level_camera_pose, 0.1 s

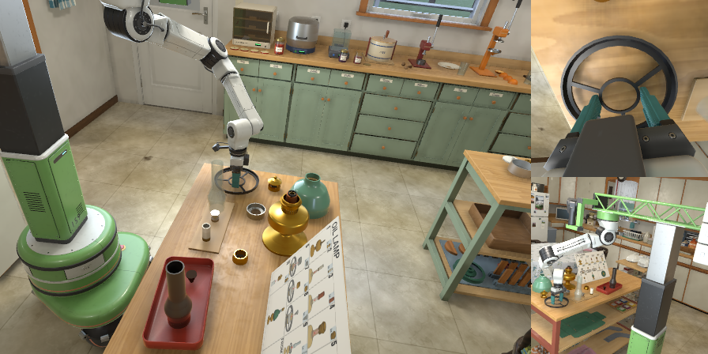R -46 814 1166, 0 100 0, -2 0 -100, 71. Base. Camera 840, 5 56 83, 100 -9 0
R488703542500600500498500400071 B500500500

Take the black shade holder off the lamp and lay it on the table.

R488705542500600500498500400061
